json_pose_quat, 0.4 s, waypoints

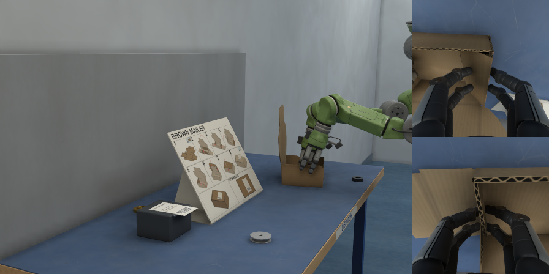R 527 -122 857, 20 -1 -98, 1 100 -1, 0, tips 18 0 142, 18 14 142, -18 8 145, -18 -6 143. L 512 86 914, 33 -3 -94, 2 100 -3, 28, tips 18 22 147, 18 -22 147, -18 -21 146, -18 22 147. Base. Camera 498 2014 1350, 20 -96 -17, -98 -21 0
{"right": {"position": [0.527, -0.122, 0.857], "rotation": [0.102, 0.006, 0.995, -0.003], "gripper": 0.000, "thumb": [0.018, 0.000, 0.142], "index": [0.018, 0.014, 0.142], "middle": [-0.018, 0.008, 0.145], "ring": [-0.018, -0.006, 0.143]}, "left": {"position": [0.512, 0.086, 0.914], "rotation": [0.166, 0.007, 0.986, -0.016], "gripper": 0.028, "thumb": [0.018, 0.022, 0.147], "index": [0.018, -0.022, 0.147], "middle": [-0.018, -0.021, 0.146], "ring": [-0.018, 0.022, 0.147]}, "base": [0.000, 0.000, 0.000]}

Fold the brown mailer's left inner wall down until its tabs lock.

{"right": {"position": [0.526, -0.122, 0.846], "rotation": [0.100, 0.008, 0.995, -0.004], "thumb": [0.018, 0.011, 0.136], "index": [0.018, 0.003, 0.139], "middle": [-0.018, -0.001, 0.140], "ring": [-0.018, 0.004, 0.138]}, "left": {"position": [0.509, 0.087, 0.906], "rotation": [0.160, 0.011, 0.987, -0.016], "gripper": 0.011, "thumb": [0.018, 0.017, 0.145], "index": [0.018, -0.018, 0.146], "middle": [-0.018, -0.022, 0.147], "ring": [-0.018, 0.019, 0.146]}}
